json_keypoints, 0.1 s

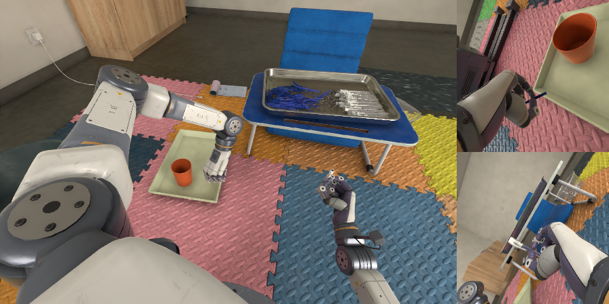R 590 103 213, 15 97 21, 99 -16 3, 0, tips 19 36 106, 20 54 108, 6 45 62, -10 43 56, -22 42 51. L 439 398 102, 17 -17 -97, 98 -2 17, 0, tips 18 -38 106, 19 -53 108, 6 -45 64, -10 -42 57, -22 -41 52. Base. Head 42 46. Camera 110 54 735, 51 47 -72, 67 -74 0
{"right": {"points": [571.8, -12.8, 188.7, 580.3, 104.8, 213.2, 600.0, 101.5, 213.7], "thumb": [19.0, 36.2, 105.9], "index": [19.9, 54.1, 108.0], "middle": [6.4, 45.3, 62.3], "ring": [-10.1, 43.2, 55.8], "little": [-22.1, 42.2, 50.9]}, "left": {"points": [419.1, 417.8, 219.0, 449.1, 397.7, 104.1, 429.4, 398.0, 100.7], "thumb": [17.7, -38.0, 105.5], "index": [19.3, -53.3, 107.8], "middle": [6.3, -44.6, 64.4], "ring": [-10.0, -42.2, 57.4], "little": [-21.8, -41.5, 52.2]}, "base": [0.0, 0.0, 0.000], "head": [0.737, 0.802]}

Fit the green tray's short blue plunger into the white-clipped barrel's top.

{"right": {"points": [571.7, -12.7, 188.6, 580.2, 104.9, 213.0, 600.0, 101.7, 213.5], "thumb": [20.0, 47.3, 99.7], "index": [21.1, 42.2, 100.1], "middle": [6.4, 44.5, 62.9], "ring": [-10.2, 43.4, 55.6], "little": [-21.7, 42.1, 50.8]}, "left": {"points": [423.0, 386.1, 246.3, 467.1, 354.2, 138.9, 448.0, 351.4, 133.7], "thumb": [18.5, -40.7, 104.1], "index": [19.9, -49.6, 105.7], "middle": [6.3, -44.6, 64.3], "ring": [-10.0, -42.4, 57.4], "little": [-21.5, -41.5, 52.0]}, "base": [0.1, -0.1, 0.000]}
